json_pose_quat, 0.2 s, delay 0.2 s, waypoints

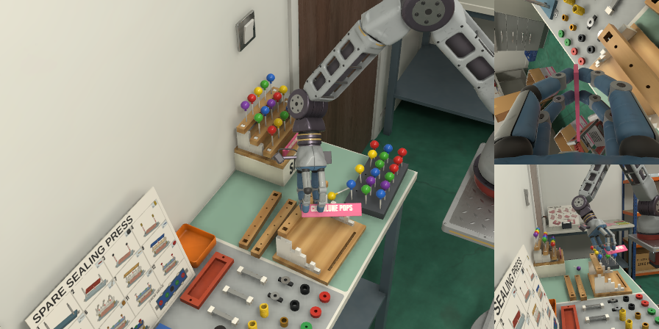R 640 369 189, -35 60 -72, 50 -53 -68, 1, tips 19 -9 146, 18 8 146, -18 8 147, -18 -8 147. Base. Camera 158 1352 1350, 41 -61 -68, -86 -51 -7
{"arm": {"position": [0.640, 0.369, 0.189], "rotation": [0.369, -0.872, -0.316, 0.065], "gripper": 0.001, "thumb": [0.019, -0.009, 0.146], "index": [0.018, 0.008, 0.146], "middle": [-0.018, 0.008, 0.147], "ring": [-0.018, -0.008, 0.147]}, "base": [0.000, 0.000, 0.000]}

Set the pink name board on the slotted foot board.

{"arm": {"position": [0.593, 0.377, 0.160], "rotation": [0.174, -0.846, -0.501, 0.062], "gripper": 0.000, "thumb": [0.019, 0.000, 0.143], "index": [0.018, -0.005, 0.141], "middle": [-0.018, -0.008, 0.140], "ring": [-0.018, 0.007, 0.140]}}
